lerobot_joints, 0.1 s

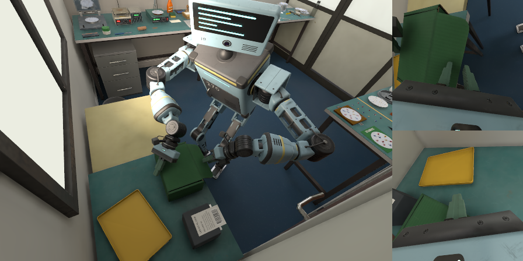R joints 120 -2 -100 68 -138 58 84, 691 108 88, 75 19 -63, 15 -98 -12, 0. L joints 95 72 -71 126 -96 51 -70, 474 221 65, 32 -53 -78, -75 36 -55, 27. Torso joints 336. Base. Camera 908 445 828, -53 -39 -75, -66 74 9
{"right_j1.pos": 119.6, "right_j2.pos": -2.4, "right_j3.pos": -99.7, "right_j4.pos": 68.4, "right_j5.pos": -138.4, "right_j6.pos": 58.1, "right_j7.pos": 84.3, "right_grip.pos": 0, "left_j1.pos": 95.2, "left_j2.pos": 71.5, "left_j3.pos": -71.2, "left_j4.pos": 125.8, "left_j5.pos": -95.9, "left_j6.pos": 51.2, "left_j7.pos": -70.4, "left_grip.pos": 24, "t1.pos": 336.1, "forward.pos": 0.0, "left.pos": 0.0, "turn_left.pos": 0.0}

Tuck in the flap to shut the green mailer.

{"right_j1.pos": 119.1, "right_j2.pos": -1.9, "right_j3.pos": -97.0, "right_j4.pos": 66.3, "right_j5.pos": -131.9, "right_j6.pos": 56.6, "right_j7.pos": 80.3, "right_grip.pos": 0, "left_j1.pos": 96.0, "left_j2.pos": 71.2, "left_j3.pos": -70.1, "left_j4.pos": 125.9, "left_j5.pos": -96.4, "left_j6.pos": 50.9, "left_j7.pos": -69.4, "left_grip.pos": 24, "t1.pos": 336.1, "forward.pos": 0.2, "left.pos": 0.0, "turn_left.pos": 0.0}
